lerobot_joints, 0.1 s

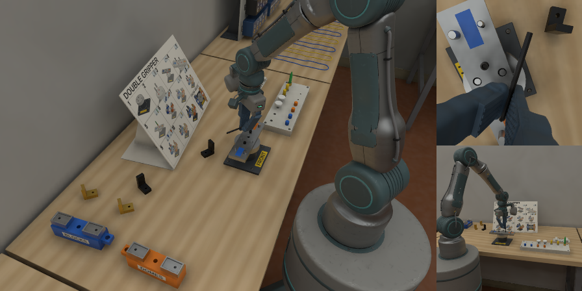R joints 16 15 123 0 40 99, 446 -118 976, 2 -1 -100, 91 -41 3, 4. Torso joints 174. Base. Camera 10 661 1695, 42 -61 -67, -81 -59 3
{"j1.pos": 15.7, "j2.pos": 15.4, "j3.pos": 123.2, "j4.pos": -0.3, "j5.pos": 39.7, "j6.pos": 98.9, "grip.pos": 4, "t1.pos": 174.1, "forward.pos": 0.0, "left.pos": 0.0, "turn_left.pos": 0.0}

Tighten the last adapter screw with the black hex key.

{"j1.pos": 15.8, "j2.pos": 15.9, "j3.pos": 122.6, "j4.pos": -0.6, "j5.pos": 40.0, "j6.pos": 108.2, "grip.pos": 0, "t1.pos": 174.1, "forward.pos": -0.1, "left.pos": -0.1, "turn_left.pos": 0.0}
